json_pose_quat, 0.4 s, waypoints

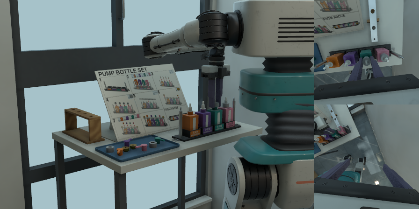R 315 -199 421, 0 0 -100, 0 -100 0, 128. L 442 120 117, 0 0 -100, 54 -84 -1, 29. Base. Camera -1168 563 465, 97 -12 -21, -12 -99 0
{"right": {"position": [0.315, -0.199, 0.421], "rotation": [0.000, -1.000, 0.000, 0.000], "gripper": 0.128}, "left": {"position": [0.442, 0.120, 0.117], "rotation": [0.002, -0.959, -0.283, 0.002], "gripper": 0.029}, "base": [0.000, 0.000, 0.000]}

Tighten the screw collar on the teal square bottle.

{"left": {"position": [0.442, 0.121, 0.116], "rotation": [0.001, -0.985, 0.174, 0.002], "gripper": 0.000}}
